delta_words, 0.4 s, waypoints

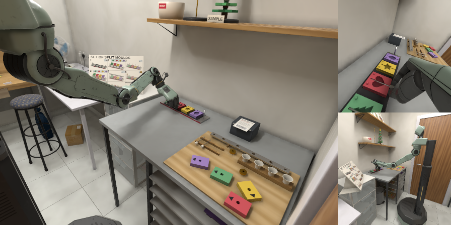R 55 558 1115, 25 95 21, 65 0 -76, 2, tips 20 40 149, 21 70 151, 8 53 81, -13 50 71. Base. Camera 594, 2 48 88, 100 -3 0

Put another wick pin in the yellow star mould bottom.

R open 4t501497500i500504500m500500501r500500501 B500500500
